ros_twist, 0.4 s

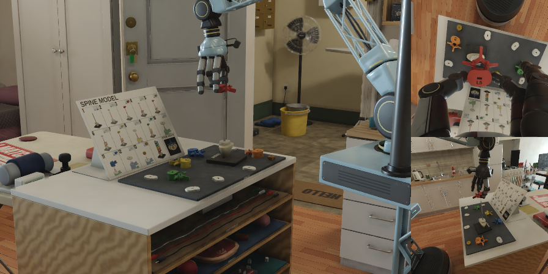R 778 81 303, -16 -6 -99, -41 91 1, 45, tips 0 -36 175, 30 94 176, 0 33 178, -30 94 176. Base. Camera -864 1511 638, 75 -62 -24, -64 -77 0

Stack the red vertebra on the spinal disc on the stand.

twist: {linear: {x: -0.014, y: -0.041, z: -0.016}, angular: {x: 0.00, y: 0.02, z: 0.00}}
gripper: {position: 0.031}
thumb: {thumb_x: 0.000, thumb_y: 0.000, thumb_z: 0.000}
index: {index_x: 0.000, index_y: 0.000, index_z: 0.000}
middle: {middle_x: 0.000, middle_y: 0.000, middle_z: 0.000}
ring: {ring_x: 0.000, ring_y: 0.000, ring_z: 0.000}
cmd_vel: {linear: {x: 0.000, y: 0.000}, angular: {z: 0.000}}
